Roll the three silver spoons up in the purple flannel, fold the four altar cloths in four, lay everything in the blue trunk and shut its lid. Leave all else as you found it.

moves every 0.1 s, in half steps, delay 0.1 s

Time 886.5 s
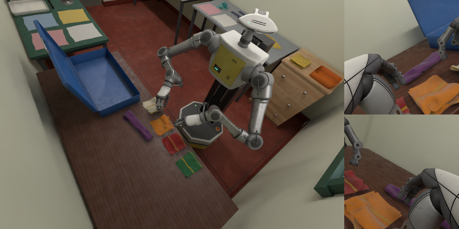C557 R513725405500590456442464427057t513514634i526587635m507588635r489544572e514713530 L542721372460591511586533539056t513485634i526413635m507413635r489456571e662720352

R518504496498516496500t500499500i500501500 L499508512503488505500t500501500i500499500m500499500
R517504498497514498500t499497500i500503500m500503500 L499510512503488505500t499503500i500496500m500497500
R517502498497514498500t500499500i500501500m500501500 L497510513502490504500t500501500i500499500m500499500
R514504498497514498500t499497500i500503500m500503500 L499510512502490504500t499504500i500497500m500497500
R512504497497512498500t500499500i500501500m500501500 L497510510502492504500t500501500i500499500m500499500
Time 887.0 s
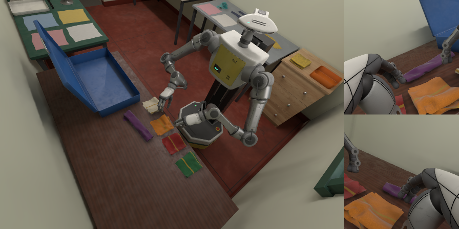C557 R518726404496588453431464437062t512512634i526590635m507590635r489544572e521721525 L541723375455589509580535549061t512488634i526410635m507410635r489456571e661728361

R512504497496510499500t499497500i500503500m500503500 L497510510502492504500t499504500i500497500m500496500
R512504497497508500500t500499500i500501500m500501500 L497510510502494504500t500501500i500499500m500499500
R511504496498506499500t499496500i500503500m500504500 L497510510500496503500t499504500i500496500m500496500
R509504495498504499500t500499500i500501500m500501500 L497510508500496503500t500501500i500498500m500499500
R508504493497504500500t499497500i500503500m500503500e506506492 L497512508t500503500i500497500m500497500
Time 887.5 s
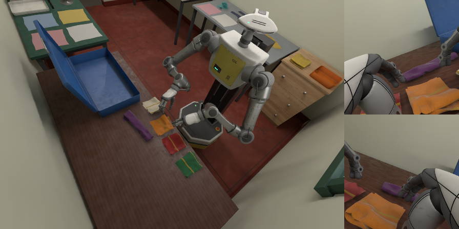C557 R520727402494587451426463443069t512508634i526594635m507594635r489544572e526726522 L540726377452587508576537554069t512492634i526406635m507406635r489456571e660732367

R508506493497502500500 L495512509500498503500
R507506495 L495512509
R508510496497500500500 L497514508499500502500
R507512495 L497516508499500502500
R507516495 L497518508
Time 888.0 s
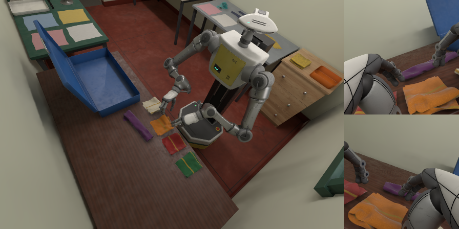C557 R522730401493586450425462445073t511506634i526596635m507596635r489544572e528728521 L539730379450586507574538555073t511494634i526404635m507404635r489456571e661734371

R507518495499500502500 L497518508499500504500e505506509
R507522495 L495520506
R507524495498500503500 L495522506499500502500
R507524495 L495522506499500502500
R505524497498500503500 L495524506498500503500
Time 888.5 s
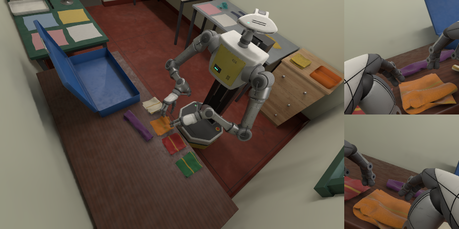C557 R523735399492585449426460446073t511506634i526596635m507596635r489544572e532731521 L537736380449585506573540555073t511494634i526404635m507404635r489456571e662736374

R505526497 L496524505
R507526495499500502500e509506502 L496524505499500502500
R507524495500500503500 L495522503
R502514497 L498514503497500500500
L499504502
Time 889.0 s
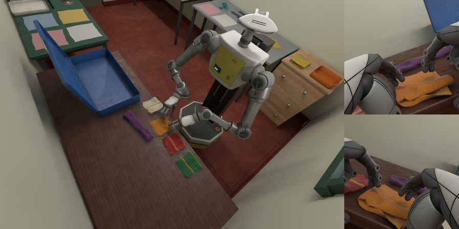C557 R524742397490585448427458446073t511506634i526596635m507596635r489544572e535732522 L536742381447585505573542554073t511494634i526404635m507404635r489456571e663738378

hold
L502498501
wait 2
L501498498
hold
R499500502
